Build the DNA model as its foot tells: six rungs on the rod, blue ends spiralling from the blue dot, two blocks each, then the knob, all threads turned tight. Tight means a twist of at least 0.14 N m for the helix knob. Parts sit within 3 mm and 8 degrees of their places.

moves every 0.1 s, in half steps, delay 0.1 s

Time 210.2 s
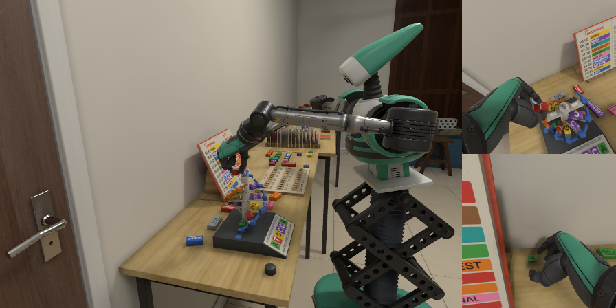C515 R505613649465585460424500565025t516519624i515574626m506544574r490541566l479539559e621542657 L501567465512593534594501466006t515469624i515439626m506456566r490458558l478459553e596532411

B501492509
hold
hold
hold
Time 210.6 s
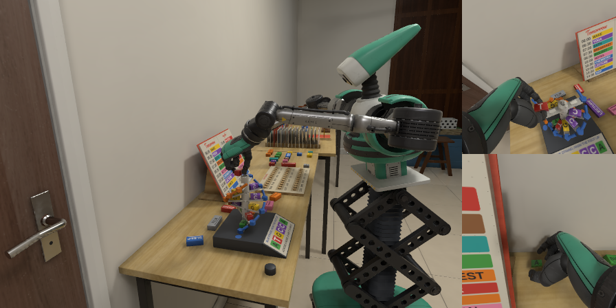C515 R502613648466585459423500563025t516519624i515574626m506544574r490541566l479539559e616542661 L503567464511593535595501468006t515469624i515439626m506456566r490458558l478459553e600532413

hold
hold
L504508508
L506518512498500499500
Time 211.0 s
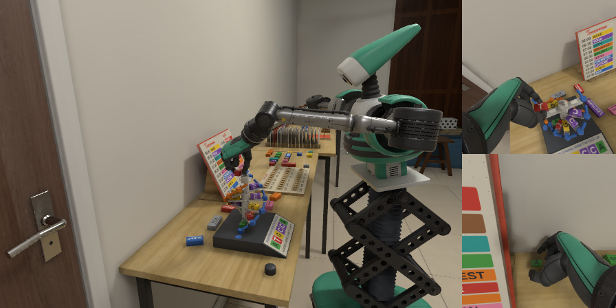C515 R502613648466585459423500563025t516519624i515574626m506544574r490541566l479539559e617542661 L503568464511593535595501468006t515469624i515439626m506456566r490458558l478459553e600532413

L505524509
L502524504
L502516501
hold
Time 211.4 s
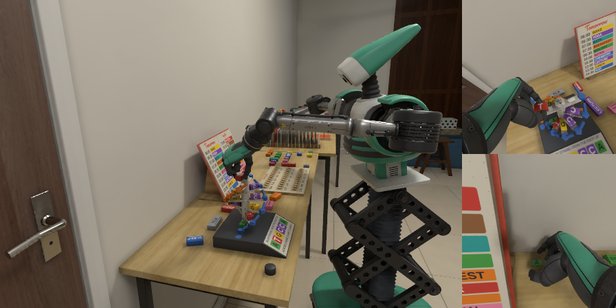C515 R502613648466585459423500563025t516519624i515574626m506544574r490541566l479539559e617542661 L504573466512593534595500468006t515469624i515439626m506456566r490458558l478459553e600533413

hold
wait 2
L500500503502498501500
L501500506503492500500
L504502508503488500500
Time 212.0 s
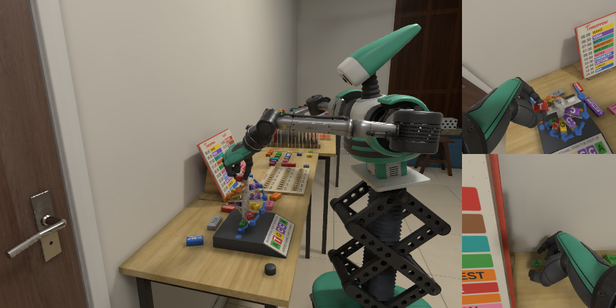C515 R502613648466585459423500563025t516519624i515574626m506544574r490541566l479539559e617542661 L504573466511593535595500470006t515469624i515439626m506456566r490458558l478459553e601533413

L504502511503486500500
L504504511504486498500
L504504508504488498500
L502504507503490500500
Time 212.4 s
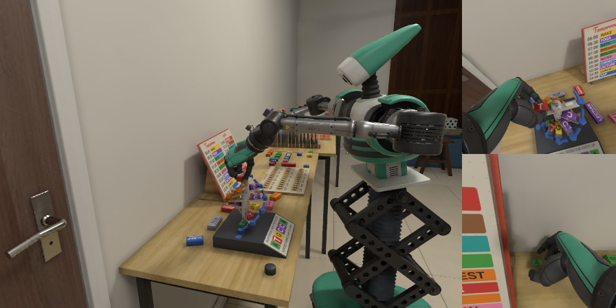C515 R502613648466585459423500563025t516519624i515574626m506544574r490541566l479539559e617542661 L505574468508592538598500479006t515469624i515439626m506456566r490458558l478459553e602534412

L502506504
L502508501
L500510500
L500510500
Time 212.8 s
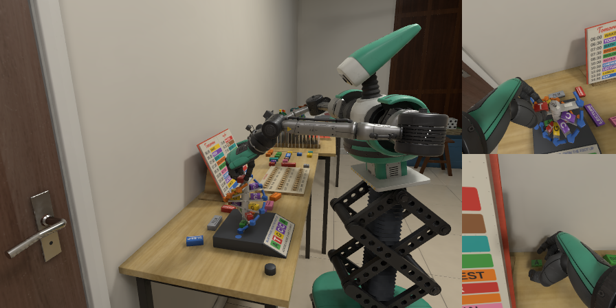C515 R502613648466585459423500563025t516519624i515574626m506544574r490541566l479539559e617542661 L505575469507592539598500483006t515469624i515439626m506456566r490458558l478459553e603534412

L500510500
L501508498
L501508498
L500510500
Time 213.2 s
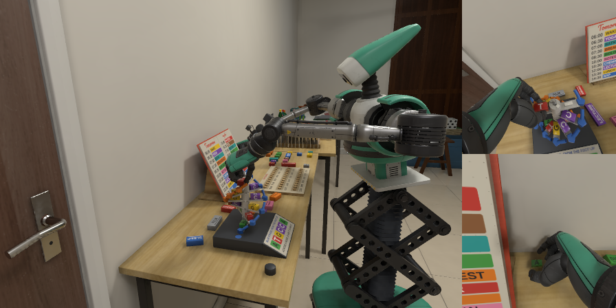C515 R502613648466585459423500563025t516519624i515574626m506544574r490541566l479539559e617542661 L505577469507592539598500483006t515469624i515439626m506456566r490458558l478459553e603535412

L500510500
L500506500
hold
hold
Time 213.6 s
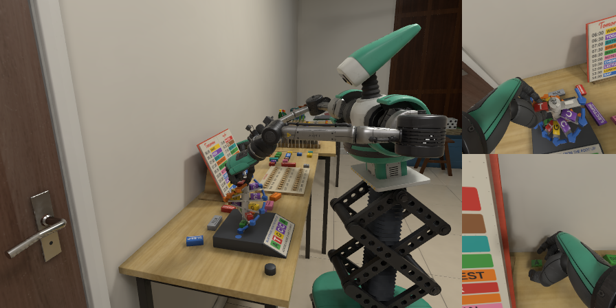C515 R502613648466585459423500563025t516519624i515574626m506544574r490541566l479539559e617542661 L505579469507592539598500483006t515469624i515439626m506456566r490458558l478459553e603535412

hold
hold
R492516504500506500500t500505500i500495500 Lt499497499i500503499
R484534510500514500500t500505499i500495499r500500499 L500498500t500499500i500501500
R484544510500516500500t499502500i499498500r500499500 L500498500t500501500i500499500
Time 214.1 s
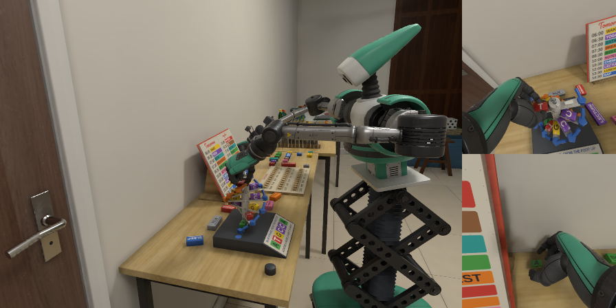C515 R501615649465585460425500566022t516521624i515572626m506544574r490541566l479539559e616542661 L505579469507592539598500483007t515469624i515439626m506456566r490458558l478459553e603535412

R488546509498512499500t500501500i500499500 Lt500502500i500498500
R493540505500508500500t500504499i500495499m500500499r500500499l500500499 Lt500502500i500498500
R499530502t499500500i500499500m500500501r500501500l500499500 L501496498t500503500i499497500
R501516498t500504499i500496499m500500499r500500499 L499482489t500505500i499493500m500500502r500500502l500500502
